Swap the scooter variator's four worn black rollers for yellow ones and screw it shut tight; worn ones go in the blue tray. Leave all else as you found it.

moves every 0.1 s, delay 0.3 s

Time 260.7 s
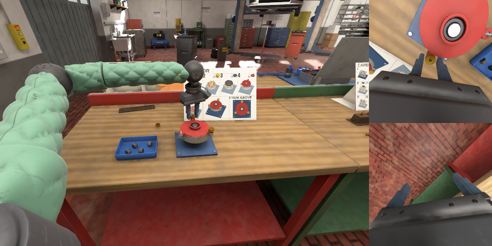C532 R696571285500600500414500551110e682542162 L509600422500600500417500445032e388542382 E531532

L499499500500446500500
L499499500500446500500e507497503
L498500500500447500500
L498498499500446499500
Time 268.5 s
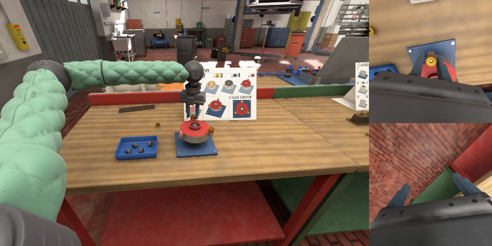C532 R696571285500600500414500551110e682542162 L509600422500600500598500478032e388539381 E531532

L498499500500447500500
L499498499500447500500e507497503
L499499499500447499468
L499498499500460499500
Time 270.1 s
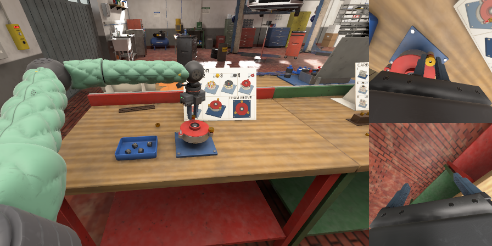C532 R696572285500600500414500551110e682542162 L509600422500600500588500547024e388538381 E531532

L497499499500554500500
L497499499500554500500
L497499499500553500500e505503503
L496499500500553500500
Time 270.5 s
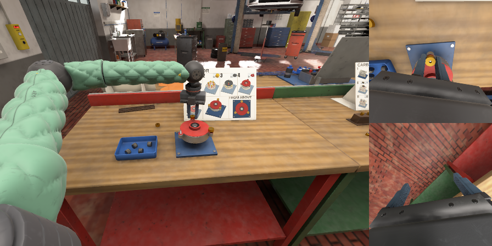C532 R696572285500600500414500551110e682542162 L509600421500600500595500469024e388539381 E531532

L496499500500555500500
L496499500500554500500e506502503
L496499500500553500500e506501503
L496499501500554500500e505503503
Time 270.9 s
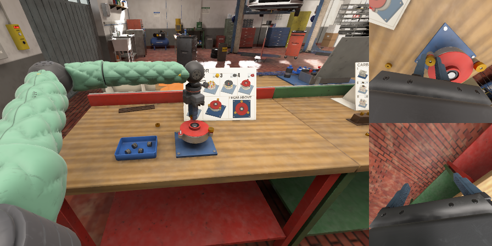C532 R696572285500600500414500551110e682542162 L509600421500600500542500409024e388540382 E531532

L496499501501553500500e506502503
L496499501501553500500e506502503
L496499502501553500500e505504503
L496499502501553500500e505504503
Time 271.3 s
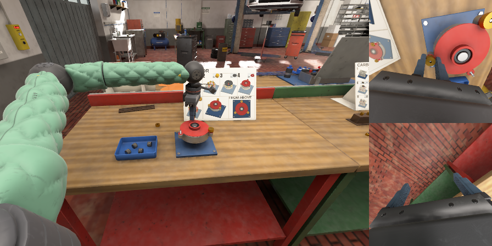C532 R696572285500600500414500551110e682542162 L509600421500600500472500404024e388541382 E531532

L496499502501553500500e506503503
L496499502501553500500e506503503
L497499502501555500500e505504503
L497499502501555500500
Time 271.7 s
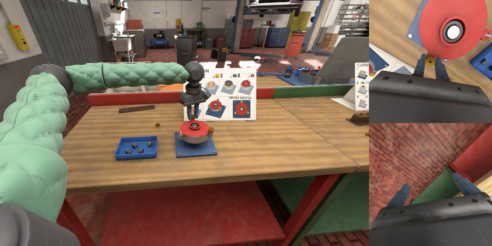C532 R696572285500600500414500551110e682542162 L509600421500600500411500455024e388542382 E531532

L497499502501554499500e506503503
L498499502501546499510
L498499502501526500508
L498499502500508500500
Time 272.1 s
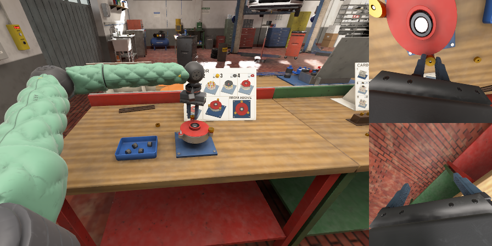C532 R696572286500600500414500551110e682542162 L509600421500600500410500544024e388544382 E531532

hold
L499499499501493500500
L499498499501473500500e504499502
L499498499500455500500
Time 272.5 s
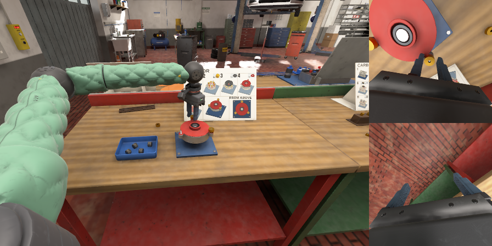C532 R696572285500600500414500551110e682542162 L509600422500600500437500577033e388544382 E531532

L499499499500447499500e505497502
L499500500500446499500
L498499500500446500500
L498498499500447500500e507497503
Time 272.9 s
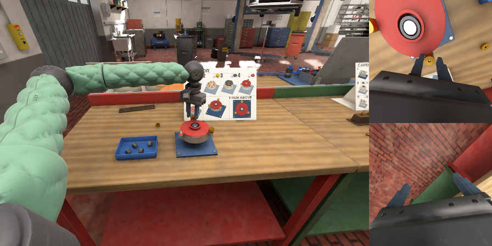C532 R696572285500600500414500551110e682543162 L509600422500600500418500557032e388543382 E531532

L499499499500447500500
L499498500500446499500
L498500500500445499500e504500502
L498499499500447500500
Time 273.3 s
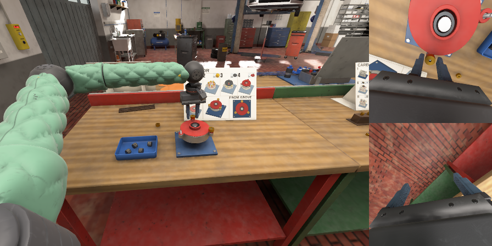C532 R696571285500600500414500551110e682542162 L509600422500600500402500480032e388542382 E531532

L499498499500446500500
L499499499500447500500e506499503
L498499500500446500500
L498499500500446499500e505497502
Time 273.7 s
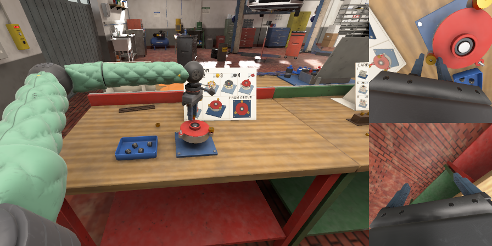C532 R696571285500600500414500551110e682542162 L509600422500600500457500410032e388541382 E531532

L498499500500446499500
L499498499500447500500
L499499499500447500500e507497503
L499499500500446500500
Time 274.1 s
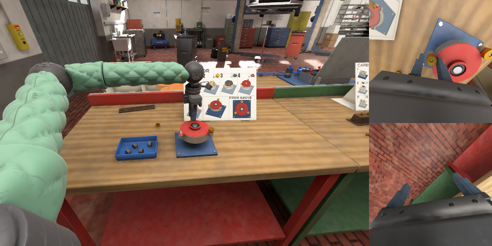C532 R696572285500600500414500551110e682542162 L509600422500600500536500407032e388540382 E531532

L499499500500445500500
L499499499500446500500e507497503
L498499499500446500500
L498498500500447500500
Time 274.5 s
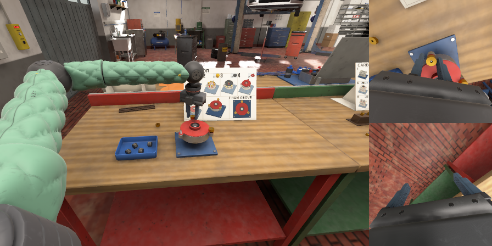C532 R696571285500600500414500551110e682542162 L509600421500600500588500453032e388539381 E531532

L498499500500445500500e507498503
L499499500500447500500
L499499499500447500500
L499499499500447500468e504498502
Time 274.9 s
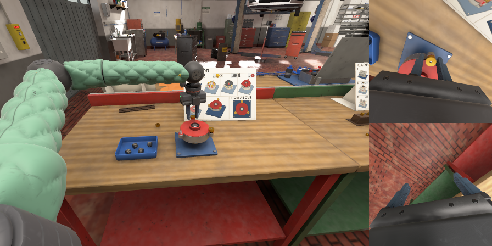C532 R696572285500600500414500551110e682543162 L509600421500600500595500532032e388538381 E531532

L498499499500464499500
L499498500500487500500
L499499500500497500500
hold
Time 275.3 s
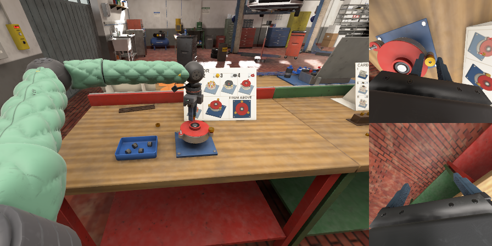C532 R696572285500600500414500551110e682542162 L509600421500600500532500595028e389537381 E531532

hold
L499499500500524500500
L499499500500546500500e505502503
L499499500500554500500
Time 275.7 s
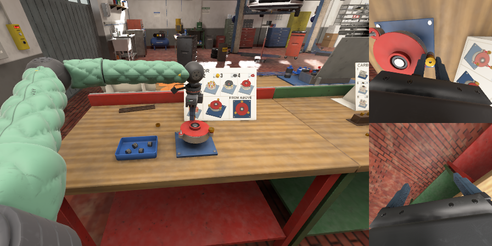C532 R696572285500600500414500551110e682542162 L509600421500600500520500598024e389537381 E531532

L499499500500555500500
L498499500500555500500e505504503
L498499499500555500500
L498499499500554500500e506501503
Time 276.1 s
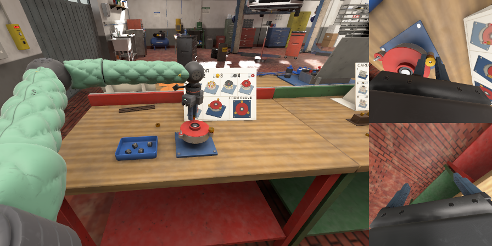C532 R696572285500600500414500551110e682542162 L509600422500600500567500574024e389538381 E531532

L498499499500554500500
L497499499500554500500
L497499499500553500500e505504503
L497499499500554500500
